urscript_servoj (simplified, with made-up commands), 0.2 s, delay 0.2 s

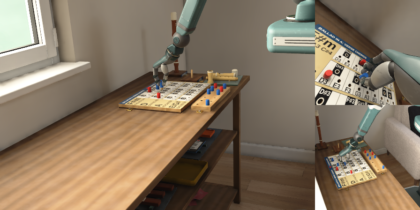R joints 9 66 85 -8 0, 695 -84 846, 0 0 -100, 99 -15 0, 7, tips 15 36 124, 24 58 125, 6 58 124. Torso joints 764. Base. Camera -202 1444 1318, 49 -81 -31, -86 -50 -7
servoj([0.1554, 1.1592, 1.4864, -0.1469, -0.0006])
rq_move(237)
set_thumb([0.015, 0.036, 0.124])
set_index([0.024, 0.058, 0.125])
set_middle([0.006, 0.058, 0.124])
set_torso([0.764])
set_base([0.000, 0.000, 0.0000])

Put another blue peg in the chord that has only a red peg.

servoj([0.1547, 1.1779, 1.4779, -0.1632, -0.0006])
rq_move(255)
set_thumb([0.017, 0.048, 0.120])
set_index([0.022, 0.050, 0.123])
set_middle([0.006, 0.054, 0.122])
set_base([0.000, 0.000, 0.0001])
